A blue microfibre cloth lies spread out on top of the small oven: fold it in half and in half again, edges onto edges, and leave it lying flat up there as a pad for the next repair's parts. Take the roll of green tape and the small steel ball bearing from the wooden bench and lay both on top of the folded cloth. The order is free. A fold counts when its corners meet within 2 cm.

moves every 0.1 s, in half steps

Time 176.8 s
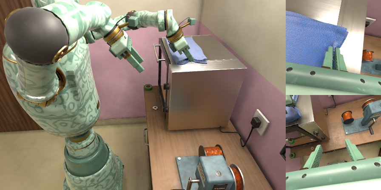C537 R497576400559581502503500400061e455522329 L553591440558581506503505400007e487559499

L502496504490500502500
L502488508481500502500
L501476511474500501500
L500466515469500499490
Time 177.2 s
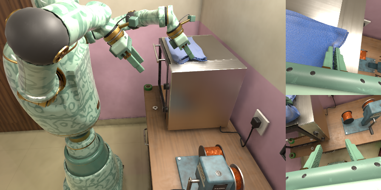C537 R497576400559581502503500400061e455522329 L553588442557582496503493400006e486560504

L499464521464500499500
L497466528462500500500
L498468534462500498500
L500470538462500498500
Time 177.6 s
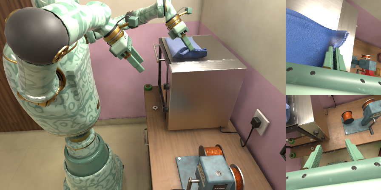C537 R497576400559581502503500400061e455522329 L553581447558577474504466406005e484563517

L500470542460500499500
L498474547460500499500
L498478552462500500500
L497484556462502500500
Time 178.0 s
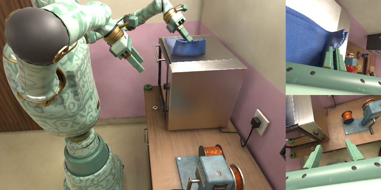C537 R497576400559581502503500400061e455522328 L553575457559566454504441420005e478571531

L498488563462502498500
L496494568464500499500
L496498572469500499500
L496504577475500498500
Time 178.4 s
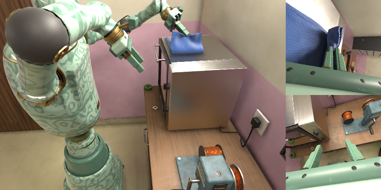C537 R497576400559581502503500400061e455522329 L553574472559552438503422438005e469580543

L496510581482500499500
L498514585487500500500
L498516585489500501500
L496516577491500500500
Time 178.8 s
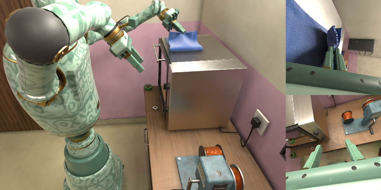C537 R497576400559581502503500400061e455522329 L552577491559544433503415447005e460585551

L498514567493500499500
L498508547496500500500
L497504528496500500500
L499502512
